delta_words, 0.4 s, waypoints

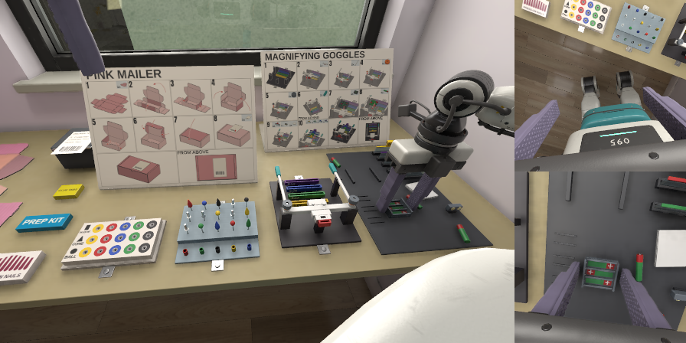R 323 393 349, 0 100 0, 100 0 9, 62. L -151 26 96, 0 100 0, 84 0 55, 128. Base. Head -33 40. Camera 412, 0 64 77, 100 0 0

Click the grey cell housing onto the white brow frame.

R down 2 tipaway 0 close 40 L right 0 B499500500 E500500
